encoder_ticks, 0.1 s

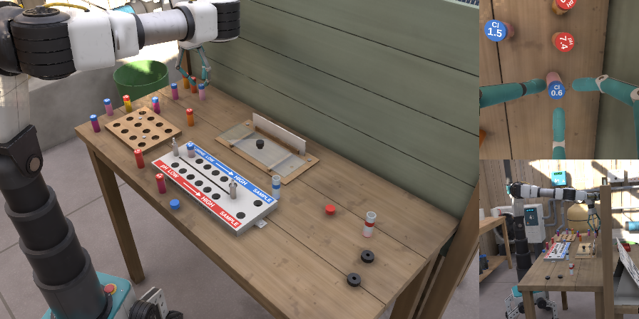R joints 81 38 -92 71 -102 77 -86, 649 -220 74, 11 -7 -99, 50 -86 11, 36, tips 0 -24 199, 21 12 199, -21 12 199. Torso joints 450. Base. Camera -569 -773 814, 73 25 -64, 30 -95 -4
2970,2485,999,2857,892,2922,1072,36,0,-24,199,21,12,199,-21,12,199,450,0,0,2048

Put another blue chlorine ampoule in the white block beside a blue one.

2952,2479,996,2842,889,2906,1066,35,0,-24,199,21,12,199,-21,12,199,450,0,0,2048
